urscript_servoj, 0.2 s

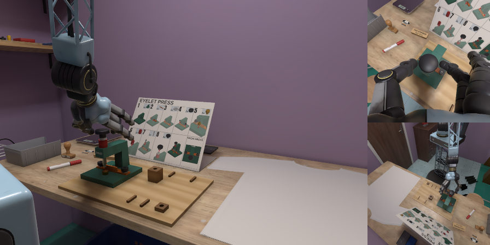R joints -33 40 15 122 13 -29 70, 579 524 199, 52 51 -69, 71 -71 1, 54, tips 0 -40 176, 30 99 174, 0 38 178, -30 100 174. Torso joints 695. Base. Camera 140 -244 405, 73 65 -21, 66 -75 0
servoj([-0.5730, 0.7047, 0.2615, 2.1346, 0.2332, -0.5122, 1.2298])
rq_move(164)
set_thumb([0.000, -0.040, 0.176])
set_index([0.030, 0.099, 0.174])
set_middle([0.000, 0.038, 0.178])
set_ring([-0.030, 0.100, 0.174])
set_torso([0.695])
set_base([0.000, 0.000, 0.0000])

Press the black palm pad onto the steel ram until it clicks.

servoj([-0.5620, 0.6584, 0.2715, 2.1844, 0.2339, -0.5153, 1.2351])
rq_move(126)
set_thumb([0.000, -0.053, 0.176])
set_index([0.030, 0.117, 0.163])
set_middle([0.000, 0.050, 0.178])
set_ring([-0.030, 0.116, 0.164])
